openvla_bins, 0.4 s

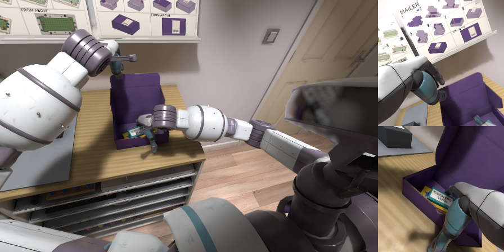R -198 55 899, -15 70 70, -51 -66 55, 119, tips 21 -27 144, 30 143 146, 6 143 146. L -258 -202 710, -5 36 93, 23 91 -34, 18, tips 22 -39 153, 30 -78 155, 5 -78 154. Base. Camera 1630, 14 -66 -74

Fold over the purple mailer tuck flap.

128 128 128 128 128 128 255 128 128 128 128 128 128 128 128 129 130 117 149 128 128 128 42 128 128 128 128 128 128 128 128 128 128 128 128
